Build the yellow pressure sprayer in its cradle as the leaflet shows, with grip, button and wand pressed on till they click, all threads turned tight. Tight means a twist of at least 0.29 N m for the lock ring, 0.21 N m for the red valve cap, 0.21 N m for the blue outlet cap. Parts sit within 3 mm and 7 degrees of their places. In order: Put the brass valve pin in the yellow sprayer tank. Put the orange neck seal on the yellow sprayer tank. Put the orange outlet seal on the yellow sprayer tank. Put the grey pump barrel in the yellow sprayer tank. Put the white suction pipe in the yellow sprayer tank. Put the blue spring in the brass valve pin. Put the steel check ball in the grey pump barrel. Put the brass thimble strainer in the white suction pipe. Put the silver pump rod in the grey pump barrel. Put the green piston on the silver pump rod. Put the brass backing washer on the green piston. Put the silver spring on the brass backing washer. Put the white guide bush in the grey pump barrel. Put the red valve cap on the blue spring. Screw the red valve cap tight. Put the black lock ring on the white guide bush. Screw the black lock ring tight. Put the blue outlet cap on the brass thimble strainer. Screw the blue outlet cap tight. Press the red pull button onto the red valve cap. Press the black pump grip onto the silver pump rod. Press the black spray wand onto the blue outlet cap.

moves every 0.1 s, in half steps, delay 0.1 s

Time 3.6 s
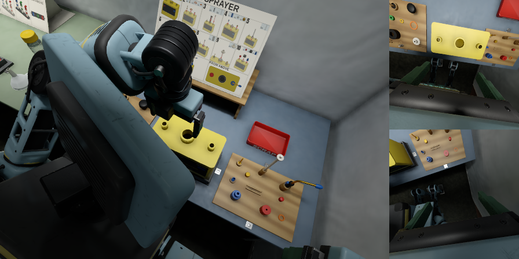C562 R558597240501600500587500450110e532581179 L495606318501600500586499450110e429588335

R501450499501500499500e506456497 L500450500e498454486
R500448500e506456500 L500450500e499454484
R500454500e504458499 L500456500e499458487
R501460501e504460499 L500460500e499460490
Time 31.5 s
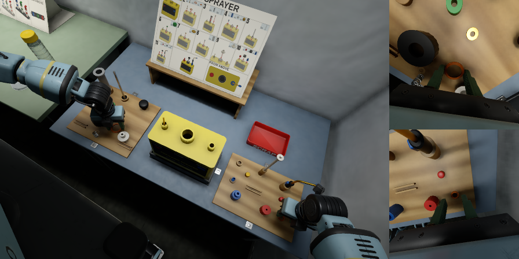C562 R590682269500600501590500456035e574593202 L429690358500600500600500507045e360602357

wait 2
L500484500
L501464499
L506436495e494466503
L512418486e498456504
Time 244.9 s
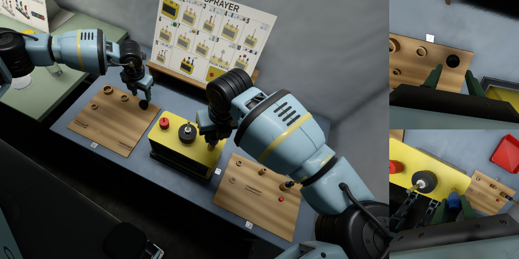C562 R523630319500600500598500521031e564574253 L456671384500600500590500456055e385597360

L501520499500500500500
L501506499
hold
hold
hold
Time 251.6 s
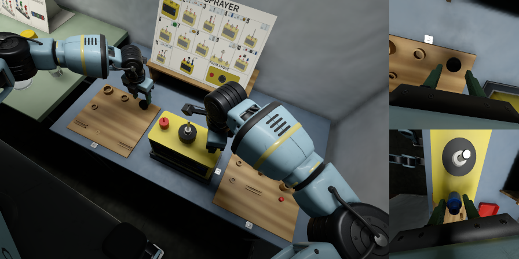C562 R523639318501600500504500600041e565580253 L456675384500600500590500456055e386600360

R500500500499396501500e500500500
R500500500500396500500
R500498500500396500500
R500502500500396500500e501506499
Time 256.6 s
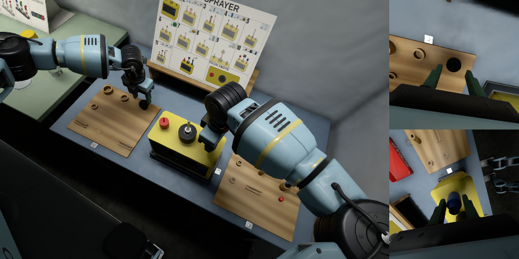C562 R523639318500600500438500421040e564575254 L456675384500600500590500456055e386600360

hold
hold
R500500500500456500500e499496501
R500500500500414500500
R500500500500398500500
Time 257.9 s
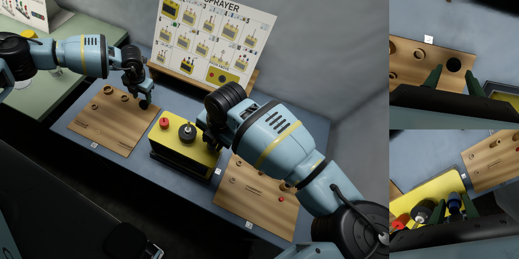C562 R523639318501600500583500444040e564578254 L456675384500600500590500456055e386600360

R500500500499396501500
R500500500500396500500
R500500500500398500500
R500500500500396500500e500502500
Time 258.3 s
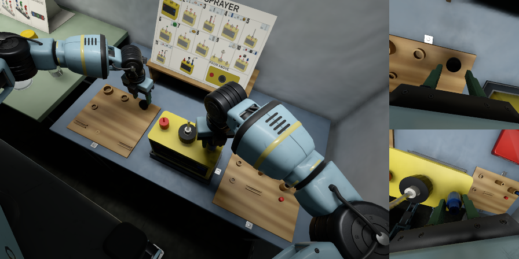C562 R523639318500600500598500518040e564579254 L456675384500600500590500456055e386600360

R500500500500396500500
R500500500500396500500
R500502500499396501500e501502499
R501500501499398501500
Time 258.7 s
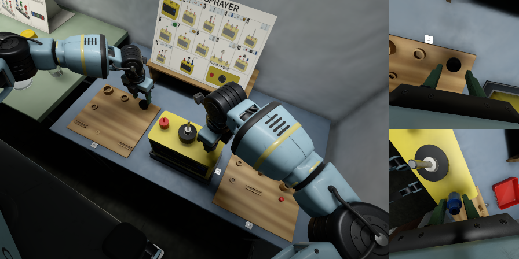C562 R523639318501600500558500582040e564580254 L456675384500600500590500456055e386600360

R500498500500398500500
R500498500500396500500e500502500
R500500500500396500500
R500502500500398500500
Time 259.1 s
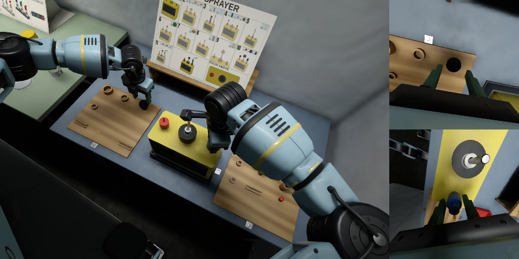C562 R523639318500600500484500599040e564581254 L456675384500600500590500456055e386600360

R500502500500398500500e500500500
R500500500500396500500
R500498500500396503500
R500500500499398501500
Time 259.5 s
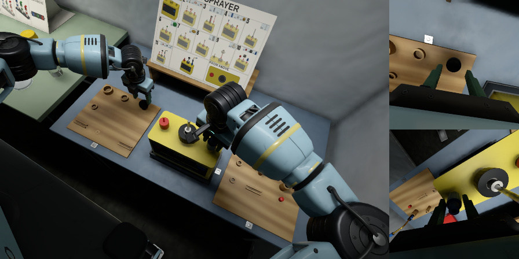C562 R523639318501600500420501560040e565581254 L456675384500600500590500456055e386600360

R500500500500396500500e500500500
R500500500500396500500
R500500500500404500500
R500500500500440500500
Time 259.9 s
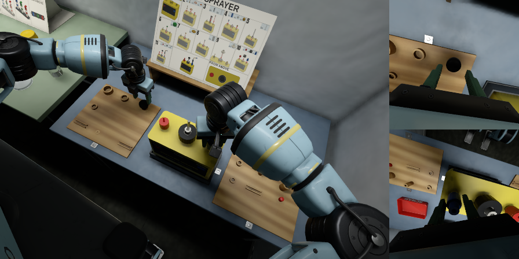C562 R523639318500600500401500487040e565582254 L456675384500600500590500456055e386600360

R500500500500478500500
hold
R500500500500500500460
hold
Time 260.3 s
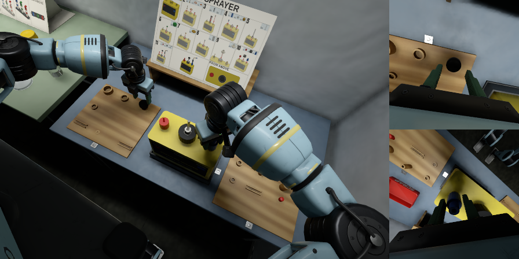C562 R523639318501600500408501461040e565583254 L456675384500600500590500456055e386600360

hold
hold
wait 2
R500500500500546500500e499492501
R500502500500592500500
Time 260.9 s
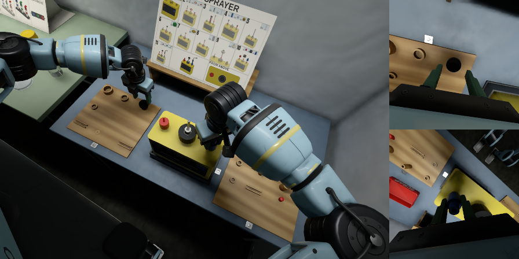C562 R523639318501600500408501461031e565583254 L456675384500600500590500456055e386600360

R500502500500610500500
R500502500500610500500e500496500
R500502500500612500500
R500502500501612499500
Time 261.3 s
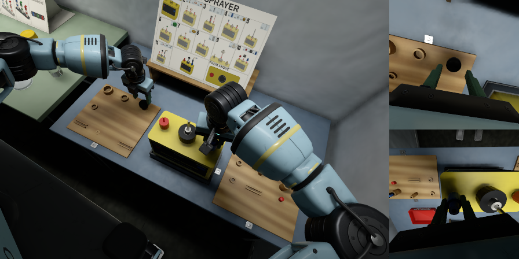C562 R523639318500600500406500533031e565582254 L456675384500600500590500456055e386600360

R500502500501610499500e499496501
R500502500500610500500
R500502500500612500500e499492501
R500502500500612497500
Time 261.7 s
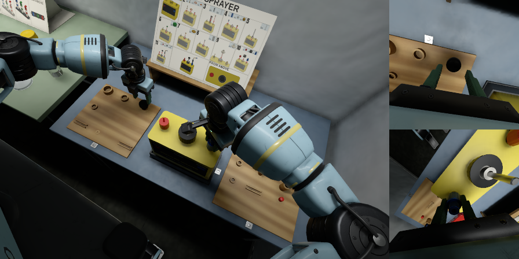C562 R523639318500600500461500592031e565581253 L456675384500600500590500456055e386600360

R500502500500610497500
R500502500499610499500e499496501
R500502500500610500500
R500502500499612499500
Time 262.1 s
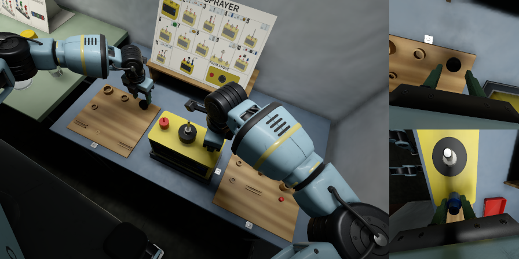C562 R523639318500600500541500591031e565580254 L456675384500600500590500456055e386600360

R500502500499612499500e500494500
R500502500500610500500
R500502500499610499500
R500502500499610499500e499494501
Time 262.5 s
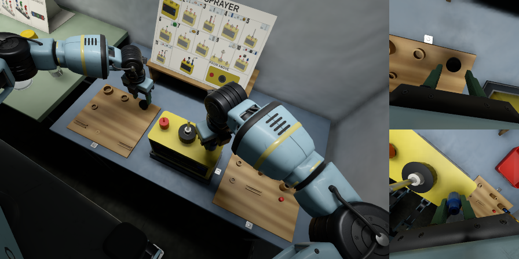C562 R523639318500600500595500531031e564579253 L456675384500600500590500456055e386600360

R500502500499612499500
R500502500499612499500e497490503
R500502500499612499500
R500502500499610499500
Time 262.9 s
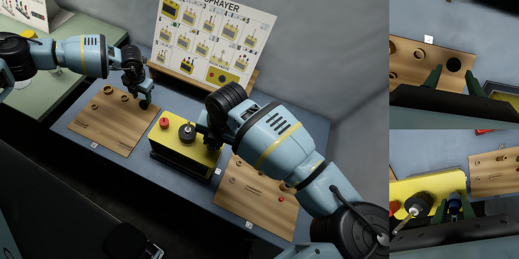C562 R523640318500600500587500451031e564578253 L456675384500600500590500456055e386600360

R500502500499610499500e499494501
R500502500499612499500
R500502500499612499500
R500502500499610499500e497490503
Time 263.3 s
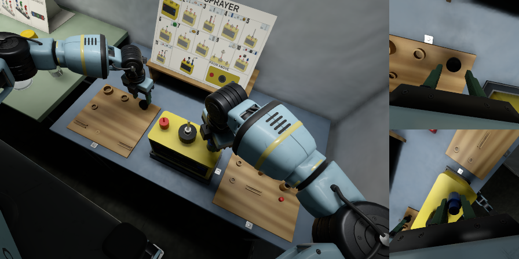C562 R523640318500600501523501403031e564577253 L456675384500600500590500456055e386600360

R500502500499610499500
R500502500499604499510
R500502500499566499509
R500500500
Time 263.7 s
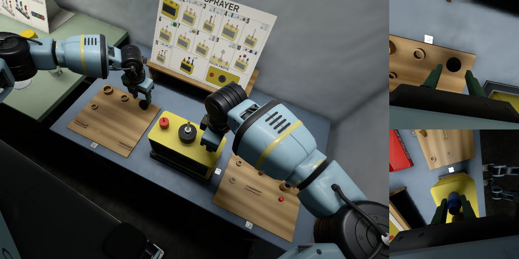C562 R523640318500600501446501416038e564576253 L456675384500600500590500456055e386600360

hold
R500498500500500500500
hold
hold
R500500500500456500500e499496501
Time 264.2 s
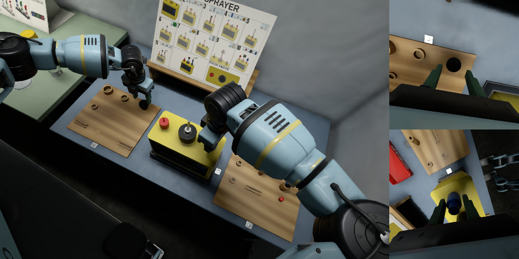C562 R523640318500600500437500422040e564576254 L456675384500600500590500456055e386600360

R500500500500414500500
R500500500499398501500
R501500499499398501500e501504499
R500500500500396500500
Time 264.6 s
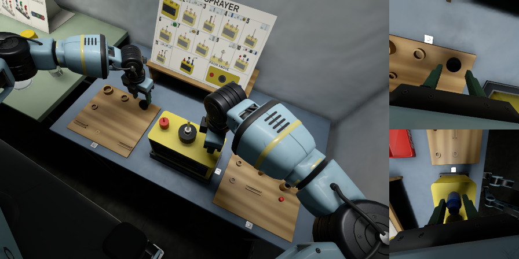C562 R523640318500600500473500404040e564577254 L456675384500600500590500456055e386600360

R500500500500396500500
R500500500500396500500e501504499
R500500500500398500500
R500500500499398501500
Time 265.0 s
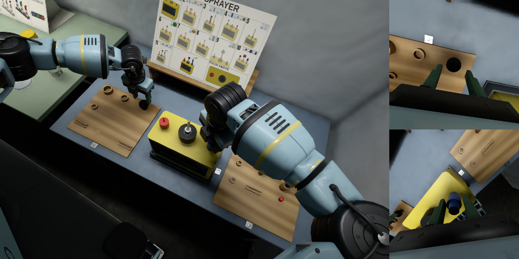C562 R523640318500600500557500417040e564577254 L456675384500600500590500456055e386600360

R500502500499396501500e501504499
R500500500500396500500
R500500500500398500500
R500500500500396500500
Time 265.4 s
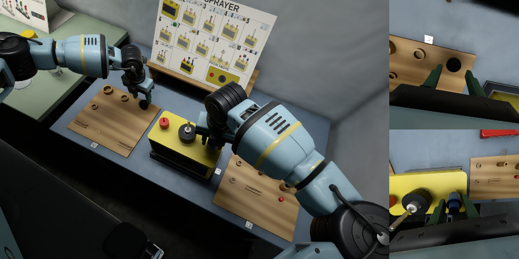C562 R523640318500600500598500480040e564578254 L456675384500600500590500456055e386600360

R500500500500396500500e500500500
R500500500500396500500
R500500500500396500500
R500502500499398501500e501504499
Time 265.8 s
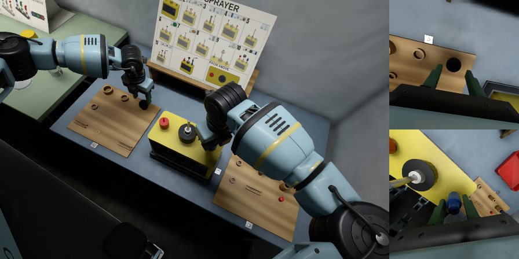C562 R523640318500600500584499554040e564580254 L456675384500600500590500456055e386600360

R500500500500398500500
R500500500500396500500
R500500500500396500500e500502500
R500500500500396500500
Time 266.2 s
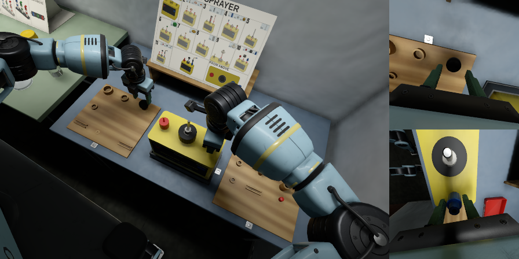C562 R523640318500600500523500597040e565581254 L456675384500600500590500456055e386600360

R500500500500396500500
R500500500499396501500e501502499
R500500500500398500500
R500500500500396500500
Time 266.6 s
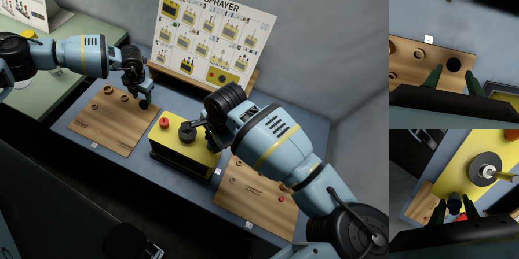C562 R523640318500600500448500586040e565581254 L456675384500600500590500456055e386600360

R500500500500396500500e500502500
R500500500500398500500
R500500500500396500500
R500500500499396501500e500502500
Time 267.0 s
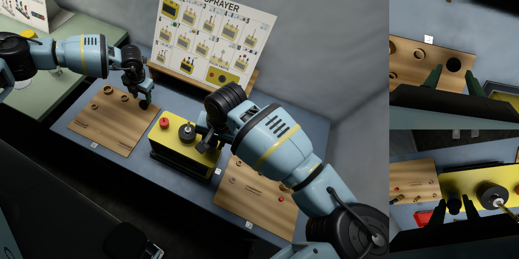C562 R523640318501600500403500525040e565582253 L456675384500600500590500456055e386600360

R500500500499404501500
R500500500500440500500
R500500500500478500500
hold
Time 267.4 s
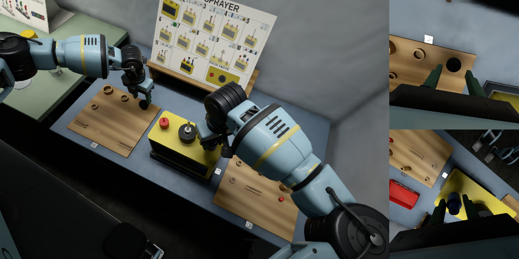C562 R523640318500600500407500462040e565583254 L456675384500600500590500456055e386600360

R500500500500500500460
hold
hold
hold
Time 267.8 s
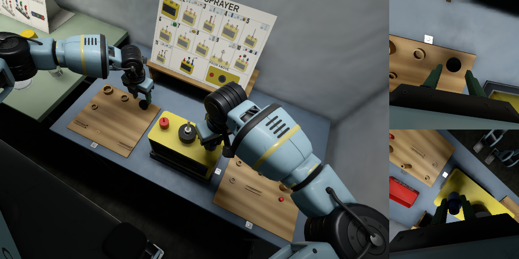C562 R523640318500600500408500460031e565583254 L456675384500600500590500456055e386600360

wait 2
R500502500500546500500
R500502500500592500500e500494500
R500502500500608500500
R500502500501608499500
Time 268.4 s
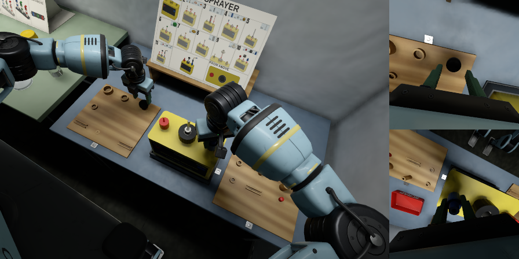C562 R523640318500600500400500492031e565582254 L456675384500600500590500456055e386600360

R500502500501610499500e499494501
R500502500501610499500
R500502500501608499500
R500502500499608499500e500498500
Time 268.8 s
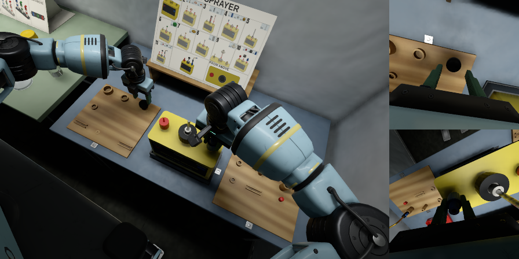C562 R523640318500600500426500567031e565582253 L456675384500600500590500456055e386600360

R500502500499610499500
R500502500499610499500e500496500
R500502500499610499500
R500502500499610499500e499492501
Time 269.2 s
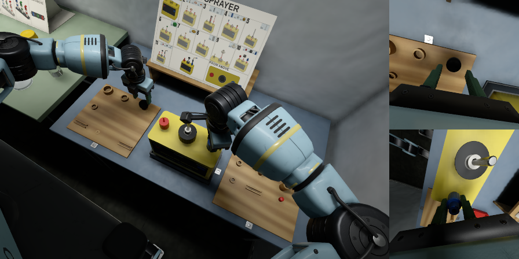C562 R523640318500600500498500600031e565581253 L456675384500600500590500456055e386600360

R500502500499608499500
R500502500499608499500
R500502500499610499500e500496500
R500502500499610499500
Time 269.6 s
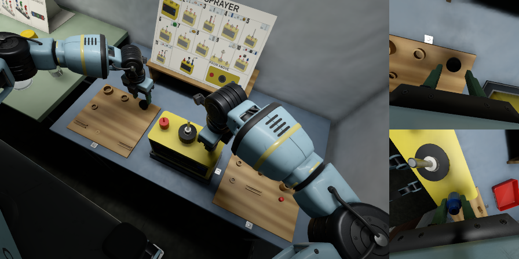C562 R523640318500600500571500570031e565580253 L456675384500600500590500456055e386600360

R500502500499608499500e499492501
R500502500499608499500
R500502500499608499500
R500502500499610499500e499492501
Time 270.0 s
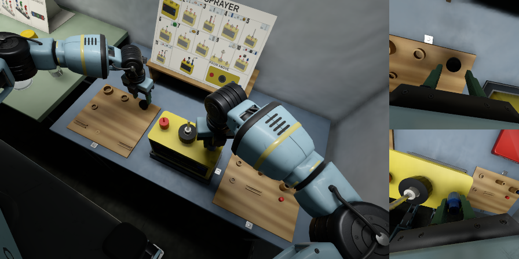C562 R523640318500600500600500497031e564579254 L456675384500600500590500456055e386600360

R500502500499610499500
R500502500499606499500
R500502500499588499500
R500502500499566499500e499494501
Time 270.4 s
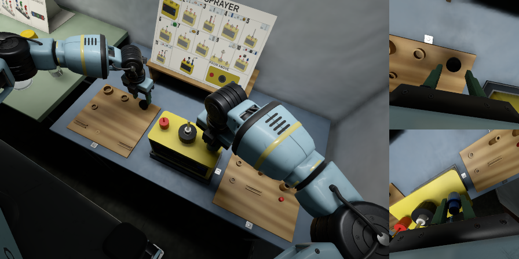C562 R523640318500600500567500426031e564578253 L456675384500600500590500456055e386600360

R500502500499558499500
R500502500499556499500
R500502500499556499500
R500502500499556499500e499494501
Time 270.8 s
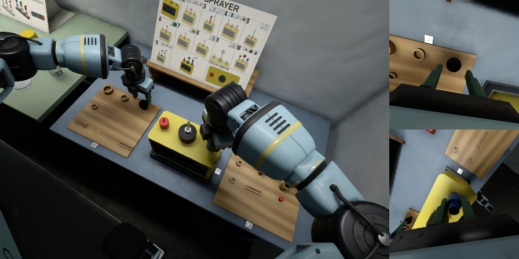C562 R523640318500600500526500403031e564578253 L456675384500600500590500456055e386600360

R500502500499556499500
R500502500499556499500
R500502500499556499500
R500502500499554499500
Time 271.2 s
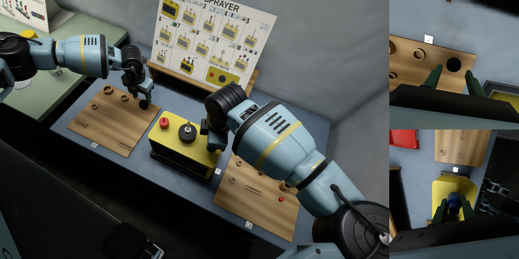C562 R523640318500600501485501401031e564577253 L456675384500600500590500456055e386600360

R500500500500496500500
hold
hold
hold
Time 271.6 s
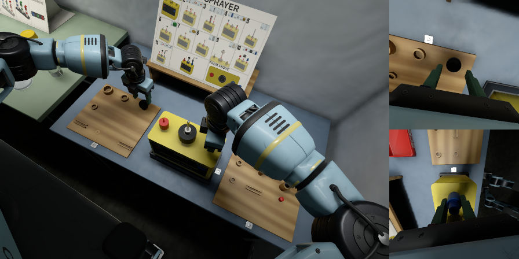C562 R523640318500600501475501403031e564578253 L456675384500600500590500456055e386600360

hold
R500500500500510500500
R500500500500522500500
R500500500500524500500
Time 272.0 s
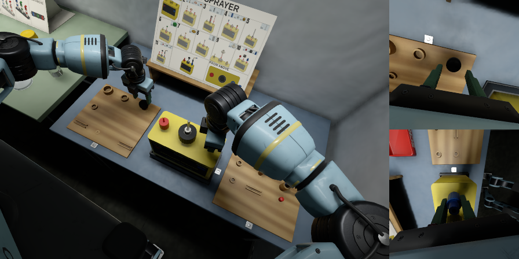C562 R523640318500600501474501403031e564578253 L456675384500600500590500456055e386600360

R500500500500518500500
R500500500500512500500
Re497492503
hold
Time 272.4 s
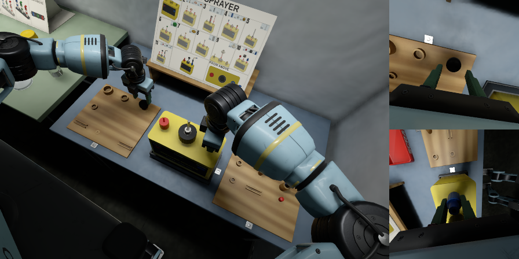C562 R523640318500600500463501407031e564578253 L456675384500600500590500456055e386600360

hold
R500500500500510500500
R500500500500518500500
R500500500500518500500
